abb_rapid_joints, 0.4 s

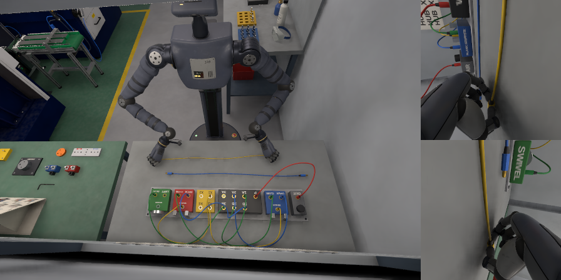R joints 27 49 -75 106 -18 -91 49, 445 -357 4, 7 -80 -60, 100 8 0, 1, tips 17 35 106, 19 58 108, 7 44 64, -9 41 57, -21 39 52. L joints -4 48 -36 111 -26 -77 34, 417 409 4, 5 77 -64, -100 7 0, 1, tips 18 -34 106, 20 -57 108, 7 -44 64, -10 -41 57, -21 -41 52. Torso joints 806. Base. Camera 891 113 1053, -49 -8 -87, -4 100 -8
T_ROB_R: MoveAbsJ [27.3,49.4,-75.3,106.5,-17.8,-91.0,48.5], vmax, fine, tool0;
T_ROB_R: g_MoveTo 1.0;
T_ROB_R: Set_thumb [17.4,34.7,106.1];
T_ROB_R: Set_index [19.0,57.7,108.1];
T_ROB_R: Set_middle [6.8,43.6,64.2];
T_ROB_R: Set_ring [-9.5,40.9,57.3];
T_ROB_R: Set_little [-21.1,39.5,52.4];
T_ROB_L: MoveAbsJ [-3.9,47.9,-36.3,110.7,-26.2,-76.8,34.0], vmax, fine, tool0;
T_ROB_L: g_MoveTo 1.3;
T_ROB_L: Set_thumb [17.9,-34.3,105.6];
T_ROB_L: Set_index [19.9,-57.4,107.7];
T_ROB_L: Set_middle [6.8,-43.9,64.2];
T_ROB_L: Set_ring [-9.6,-41.1,57.2];
T_ROB_L: Set_little [-21.4,-40.7,51.9];
Set_torso [806.3];
Set_base [0.0,0.0,0.0];

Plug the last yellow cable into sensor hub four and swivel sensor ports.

T_ROB_R: MoveAbsJ [29.9,52.3,-72.9,113.7,-12.9,-93.6,47.2], vmax, fine, tool0;
T_ROB_R: g_MoveTo 0.0;
T_ROB_R: Set_thumb [19.4,48.5,99.3];
T_ROB_R: Set_index [20.9,44.5,100.4];
T_ROB_R: Set_middle [6.8,45.6,62.5];
T_ROB_R: Set_ring [-10.5,41.9,56.3];
T_ROB_R: Set_little [-20.9,40.3,51.4];
T_ROB_L: MoveAbsJ [-3.7,48.9,-32.7,118.1,-22.1,-81.9,32.7], vmax, fine, tool0;
T_ROB_L: g_MoveTo 0.0;
T_ROB_L: Set_thumb [18.2,-45.1,101.0];
T_ROB_L: Set_index [20.4,-45.4,101.8];
T_ROB_L: Set_middle [6.8,-45.0,61.7];
T_ROB_L: Set_ring [-10.2,-42.6,54.8];
T_ROB_L: Set_little [-21.6,-42.3,50.5];
